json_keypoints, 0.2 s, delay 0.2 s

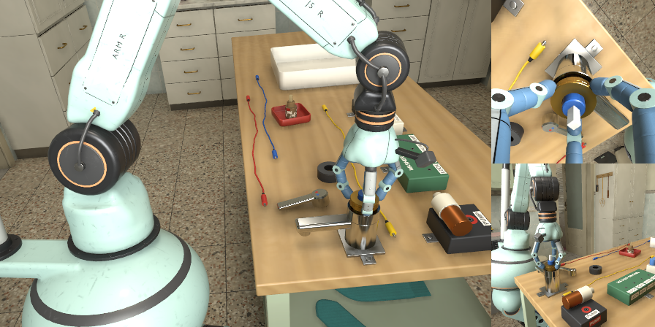R -6 -461 107, 0 1 -100, -38 92 0, 43, tips 0 -29 146, 27 13 146, -25 16 147. Base. Camera -596 -329 562, 84 11 -54, 9 -99 -7
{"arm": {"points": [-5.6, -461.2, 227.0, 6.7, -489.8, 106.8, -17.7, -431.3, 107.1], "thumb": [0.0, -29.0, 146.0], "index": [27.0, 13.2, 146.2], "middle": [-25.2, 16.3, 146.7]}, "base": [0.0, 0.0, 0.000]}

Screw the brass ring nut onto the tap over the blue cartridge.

{"arm": {"points": [5.0, -459.1, 286.0, 24.5, -494.2, 165.6, -14.6, -421.7, 166.4], "thumb": [0.0, -41.9, 145.8], "index": [37.7, 19.9, 145.8], "middle": [-36.2, 22.5, 146.3]}, "base": [-0.2, 0.0, 0.000]}
